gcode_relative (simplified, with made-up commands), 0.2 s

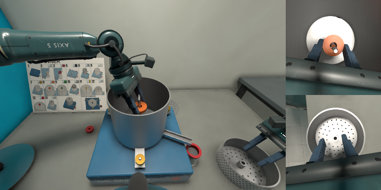R 284 -386 97, -7 40 -92, 99 17 0, 41. L 412 2 218, -12 -34 -93, -94 35 0, 49. Base. Head -2 38. Camera 115 -3 494, 79 -3 -62, -3 -100 0

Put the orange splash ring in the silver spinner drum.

T2 G91 G1 X-0.1 Y-0.1 Z-16.6 A0.0 B0.0 C0.0 S43.0
